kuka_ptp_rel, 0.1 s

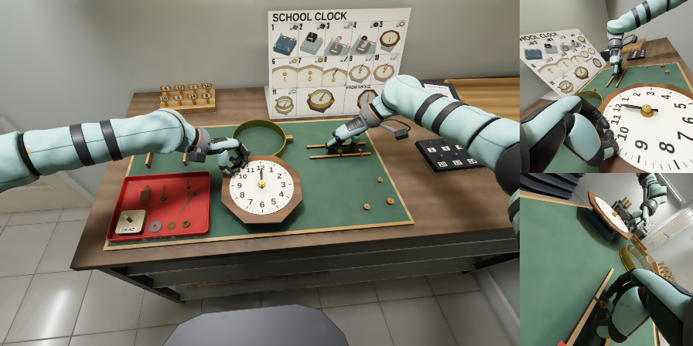R joints 68 56 -66 59 148 -83 -63, 566 -279 17, 0 1 -100, -1 100 1, 11, tips 14 23 90, 15 56 92, 5 37 62. L joints 76 49 -77 97 106 -39 29, 484 4 64, -34 -36 -87, -71 70 -1, 0, tips 15 -31 90, 15 -48 92, 5 -37 62. Torso joints 226. Base. Head -5 46. Camera 148 -8 520, 58 -6 -81, -8 -100 1

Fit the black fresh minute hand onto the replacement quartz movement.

R: GRIP(8.0)
R: SET_thumb({thumb_x 1.3, thumb_y 3.7, thumb_z -0.1})
R: SET_index({index_x 0.0, index_y -2.9, index_z 0.1})
L: GRIP(0.1)
